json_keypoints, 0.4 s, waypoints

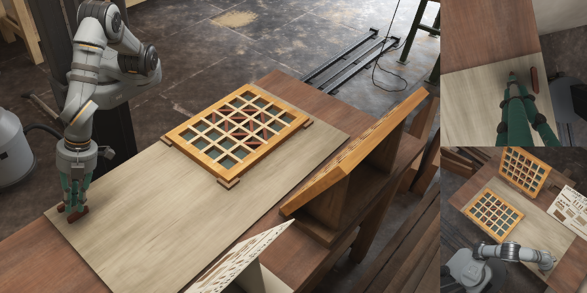R 411 -368 65, 0 -31 -95, -86 -48 15, 21. Base. Camera 1186 -592 963, -50 52 -69, 72 70 1
{"arm": {"points": [410.8, -330.8, 179.3, 429.0, -357.9, 62.0, 393.5, -377.6, 68.2]}, "base": [0.0, 0.0, 0.000]}

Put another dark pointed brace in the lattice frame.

{"arm": {"points": [410.5, -333.6, 175.0, 429.3, -361.5, 58.0, 393.8, -381.2, 64.2]}, "base": [0.0, 0.6, 0.000]}
